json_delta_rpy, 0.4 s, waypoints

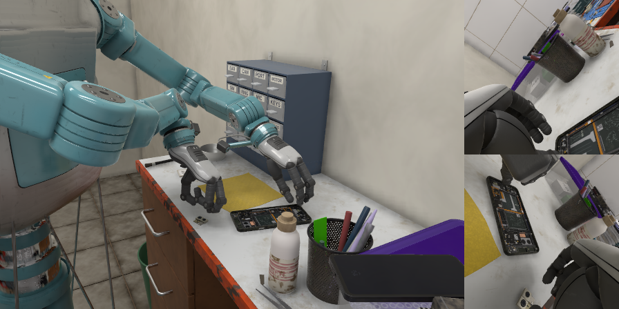R 406 76 26, -5 -11 -99, 91 -41 0, 19, tips 16 23 107, 17 71 108, 6 43 74. L 588 160 44, 36 -9 -93, -72 61 -34, 21, tips 15 -29 124, 21 -65 125, 4 -65 125. Camera 655 -542 398, -27 90 -35, 96 29 1

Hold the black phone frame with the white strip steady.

{"right": {"position": {"x": 0.2, "y": 0.3, "z": -3.7}, "rotation": {"roll": 0.2, "pitch": -0.1, "yaw": 0.1}, "thumb": {"thumb_x": 0.0, "thumb_y": -0.3, "thumb_z": 0.1}, "index": {"index_x": -0.3, "index_y": 0.1, "index_z": 0.3}, "middle": {"middle_x": 0.0, "middle_y": 0.1, "middle_z": 0.7}}, "left": {"position": {"x": -0.3, "y": 0.7, "z": -5.1}, "rotation": {"roll": 0.0, "pitch": 0.0, "yaw": 0.1}, "grip": 0.23, "thumb": {"thumb_x": 0.0, "thumb_y": 0.5, "thumb_z": 0.1}, "index": {"index_x": 0.0, "index_y": -0.3, "index_z": 0.1}, "middle": {"middle_x": 0.0, "middle_y": -0.3, "middle_z": 0.1}}}
